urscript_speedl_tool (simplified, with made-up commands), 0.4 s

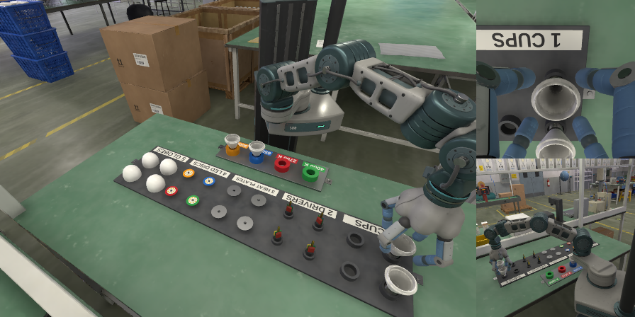R 360 503 276, 0 100 0, 29 0 -96, 69, tips 0 -44 157, 44 0 157, 0 44 157, -45 0 157. Base. Camera 575, -2 66 75, 100 3 0

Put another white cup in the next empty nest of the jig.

speedl(in_tool([0.000, 0.000, 0.008, 0.00, 0.00, 0.00]), a=5)
rq_move(165)
set_thumb([0.000, 0.013, 0.000])
set_index([-0.012, 0.000, 0.000])
set_middle([0.000, -0.011, 0.000])
set_ring([0.011, 0.000, 0.000])
set_base([0.000, 0.000, 0.000])
